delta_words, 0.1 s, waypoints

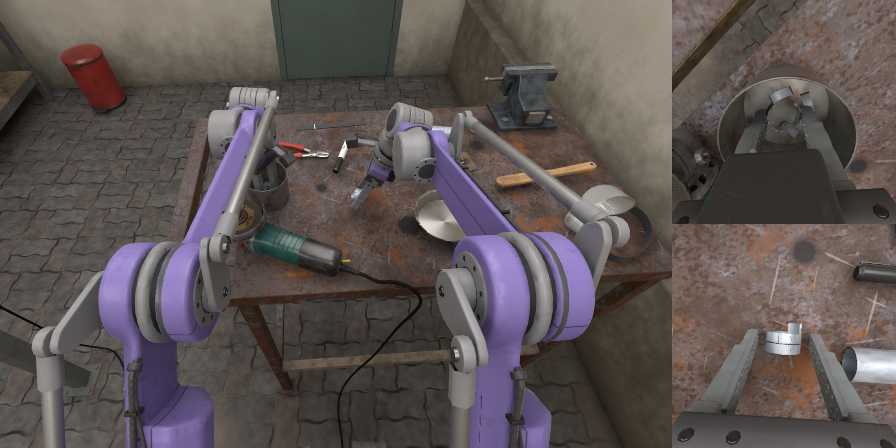R 57 643 564, -33 94 10, 28 0 96, 54. L -165 639 574, -3 100 2, 52 0 85, 36. Camera 665, 0 80 60, 100 0 0

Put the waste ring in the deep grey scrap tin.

R left 1 near 1 cw 1 close 42 L right 0 open 10
